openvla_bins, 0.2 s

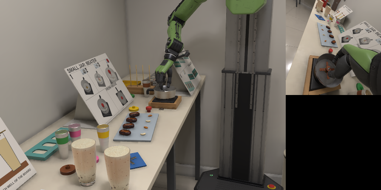R 114 -45 1593, 5 96 28, -72 23 -65, 19, tips 15 23 124, 15 70 125, 6 44 74, -10 40 66. Base. Camera 510, -5 -96 -28

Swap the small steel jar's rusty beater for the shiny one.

128 138 131 128 128 128 40 128 129 128 128 126 128 128 127 129 128 128 128 128 128 128
